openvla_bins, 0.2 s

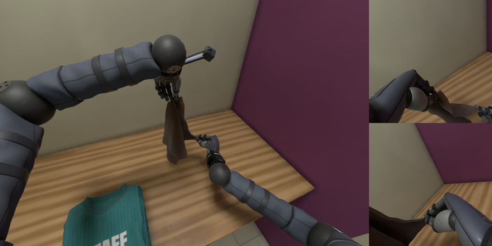R 66 72 674, -62 -16 77, 71 -52 47, 0, tips 16 43 124, 22 50 126, 3 44 124, -13 47 121, -28 49 109. L -36 -95 521, 7 65 76, 30 71 -64, 0, tips 18 -40 124, 22 -51 126, 3 -47 126, -13 -47 122, -28 -49 109. Base. Head 0 41. Camera 702, 0 -75 -66

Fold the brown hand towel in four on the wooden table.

136 127 121 124 131 117 0 128 128 128 128 128 128 128 128 128 128 128 128 128 128 128 124 130 126 128 138 126 0 128 128 128 128 128 128 128 128 128 128 128 128 128 128 128 128 128 128 128 128
